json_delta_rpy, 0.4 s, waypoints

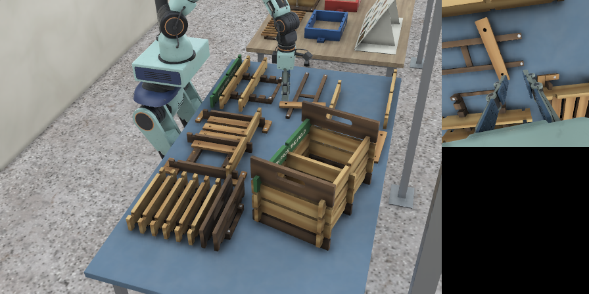R 476 -3 902, 0 -1 -100, 16 -99 1, 38. Base. Camera 898 -1630 1944, -32 73 -61, 93 35 -7

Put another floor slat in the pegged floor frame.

{"arm": {"position": {"x": 51.0, "y": 53.8, "z": -37.6}, "rotation": {"roll": 0.2, "pitch": -0.4, "yaw": 2.2}}, "base": {"forward": -0.2, "left": -0.2, "turn_left": 0.0}}
